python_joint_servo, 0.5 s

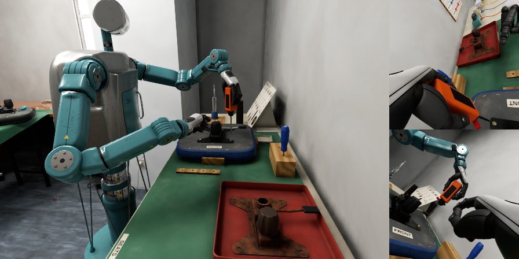R joints 5 43 -8 122 85 -33 -40, 464 -165 195, 44 51 -73, 48 55 68, 0, tips 33 78 94, 29 110 121, 5 40 64. L joints 77 15 -47 78 64 -83 -9, 586 35 277, 1 1 -100, -54 84 1, 36, tips 15 -21 124, 21 -72 126, 4 -73 125. Torso joints 300. Base. Camera 478 -994 492, -6 95 -32, 100 5 -5
right.servo_j([0.089, 0.747, -0.144, 2.124, 1.477, -0.582, -0.698])
right.gripper.move(0.000)
right.move_thumb(0.033, 0.078, 0.094)
right.move_index(0.029, 0.110, 0.121)
right.move_middle(0.005, 0.040, 0.064)
left.servo_j([1.340, 0.254, -0.823, 1.357, 1.118, -1.446, -0.162])
left.gripper.move(0.036)
left.move_thumb(0.015, -0.021, 0.124)
left.move_index(0.021, -0.072, 0.126)
left.move_middle(0.004, -0.073, 0.125)
torso.move(0.300)
base.move(0.000, 0.000, 0.000)

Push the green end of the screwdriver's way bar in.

right.servo_j([0.031, 0.760, -0.117, 2.142, 1.458, -0.557, -0.691])
left.servo_j([1.300, 0.261, -0.833, 1.370, 1.095, -1.409, -0.169])
left.gripper.move(0.021)
left.move_thumb(0.019, -0.052, 0.114)
left.move_index(0.019, -0.048, 0.118)
left.move_middle(0.004, -0.066, 0.124)
